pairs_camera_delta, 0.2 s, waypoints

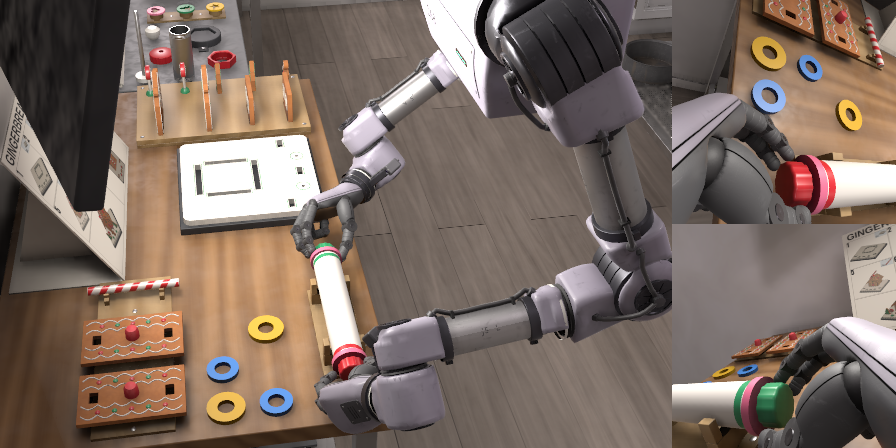R -17 45 1598, -3 92 -39, -93 -16 -32, 41, tips 14 19 124, 23 75 125, 5 74 125, -12 42 57, -27 39 52. L 22 216 1374, 13 -20 97, 84 -50 -22, 43, tips 15 -18 124, 23 -76 126, 5 -76 125, -11 -40 66, -27 -38 59. Base. Camera 1926, 0 -79 -61

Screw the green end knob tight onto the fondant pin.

R: position x=+0 y=-1 z=+0 rotation rx=-3.5 ry=-11.3 rz=+14.6 grip=+1 thumb thumb_x=+0 thumb_y=+0 thumb_z=+0 index index_x=+0 index_y=-1 index_z=+0 middle middle_x=+0 middle_y=+0 middle_z=+0 ring ring_x=+0 ring_y=+0 ring_z=+0 little little_x=+0 little_y=+0 little_z=+0 | L: position x=-1 y=+1 z=+1 rotation rx=+3.0 ry=+11.7 rz=-14.3 grip=+1 thumb thumb_x=+0 thumb_y=+0 thumb_z=+0 index index_x=+0 index_y=+0 index_z=+0 ring ring_x=+0 ring_y=+0 ring_z=+0 little little_x=+0 little_y=+0 little_z=+0 | base forward=+0 left=+0 turn_left=+0.0
